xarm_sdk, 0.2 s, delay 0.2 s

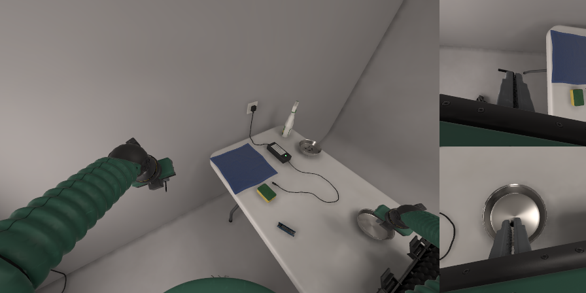R 428 -727 850, 28 -40 -87, -82 -57 0, 7. L 460 190 1138, 47 4 -88, 31 -94 12, 3. Base. Head 0 44. Camera 114 -2 1626, 72 0 -70, 0 -100 0
right.set_servo_cartesian([427.9, -727.5, 849.7, -179.9, -29.3, -55.0])
right.set_gripper_position(55)
left.set_servo_cartesian([460.4, 190.0, 1137.7, 172.1, -27.1, 22.0])
left.set_gripper_position(25)
base.move(0.0, 0.0, 0.0)
head.move(0.1, 44.0)

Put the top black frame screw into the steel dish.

right.set_servo_cartesian([441.3, -749.2, 802.5, -179.9, -30.0, -54.9])
right.set_gripper_position(0)
left.set_servo_cartesian([460.6, 189.8, 1137.6, 172.1, -27.1, 22.0])
left.set_gripper_position(1)
head.move(0.0, 44.0)
